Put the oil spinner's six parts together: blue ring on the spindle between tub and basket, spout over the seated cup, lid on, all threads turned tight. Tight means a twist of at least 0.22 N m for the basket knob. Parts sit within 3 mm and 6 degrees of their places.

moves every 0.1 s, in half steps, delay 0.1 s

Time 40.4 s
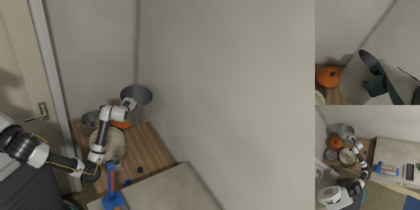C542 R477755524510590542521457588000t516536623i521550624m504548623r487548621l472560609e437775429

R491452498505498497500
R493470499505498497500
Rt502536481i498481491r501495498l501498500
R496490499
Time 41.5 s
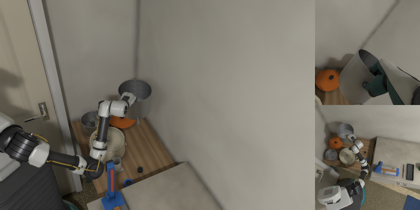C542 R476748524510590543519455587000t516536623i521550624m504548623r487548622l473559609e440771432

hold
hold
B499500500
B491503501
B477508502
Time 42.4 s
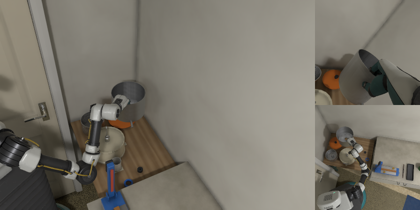C542 R464747515510589544519455587000t516536623i521550624m504548623r487548622l473559609e429771422

B464512503
B479507502
hold
hold
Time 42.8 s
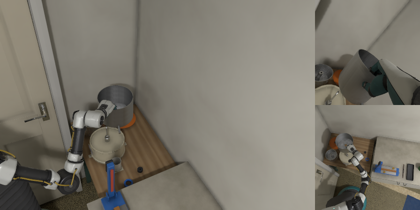C542 R450746503510589545518454587000t516536623i521550624m504548623r487548622l473559609e416771413

hold
hold
hold
hold
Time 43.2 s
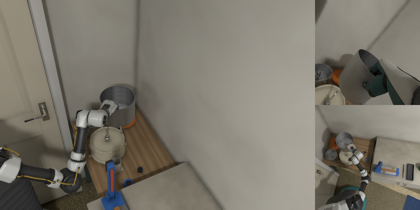C542 R453748506509589544518455588000t516536623i521550624m504548623r487548622l473559609e417771413

hold
Rt501536480i498482491m501494497l500498499
hold
hold
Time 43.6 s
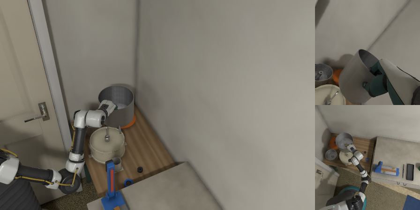C542 R451747504510589544518455587000t516536623i521550624m504548623r487548622l473559609e416771413

R491496492504496498500
R483498483503490500500
R472506471503482500500
R464514465501476498500
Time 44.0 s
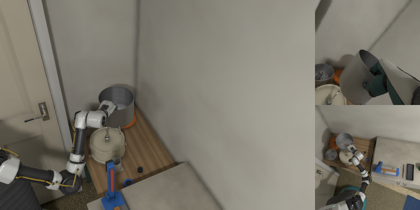C542 R450748504508589544515455588000t515536623i520550624m505548623r487548621l473557608e418771410

R460520464498474499500
R462522468498474499500
R473518477498480499500
R483512486500488497500
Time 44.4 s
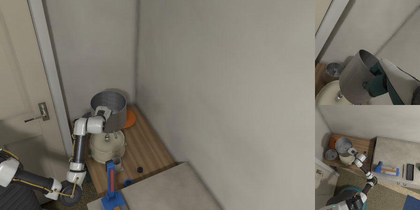C542 R443753497500591542500458591000t515536623i520550624m505548623r487548622l472557608e422767394

R490504494
hold
R497492500503500500500
R497492500
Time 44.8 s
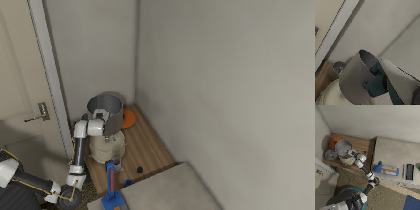C542 R441756495499591541495459591000t515536623i520550624m505548623r487548622l472558608e423766390

hold
hold
R497498500
R497508500504498498500
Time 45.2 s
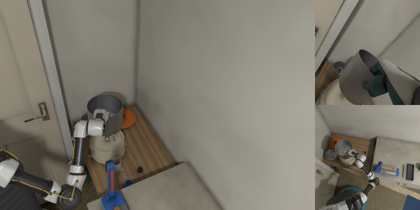C542 R442756495498592540495460591000t515536623i520550624m505548623r487548622l473558608e423766391

R497522500
R496534499
R496548499504498498500
R497558500
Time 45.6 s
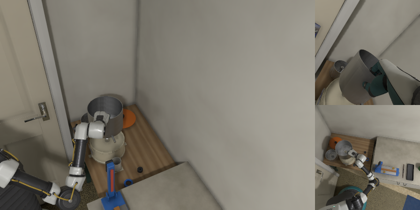C542 R442761495498591540494460591000t515536623i520550624m505548623r487548622l473558608e422768389

R497564500
R497566500
R496558499
R496548499
